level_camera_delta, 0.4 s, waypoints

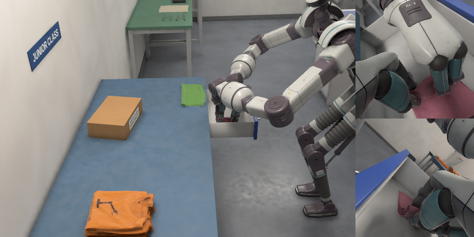R 284 1196 1987, -19 94 -29, -1 -30 -95, 0, tips 21 47 153, 29 68 154, 5 63 156. L 207 1192 1986, 0 96 -27, -2 -27 -96, 0, tips 21 -46 154, 30 -64 155, 5 -60 154. Base. Camera 1892, -2 51 86, 100 4 0

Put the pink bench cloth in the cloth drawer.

R500506511500500500500t504527489i500487494m501489494 L500507511500500500501t504472489i499519492m501508496 B500500500
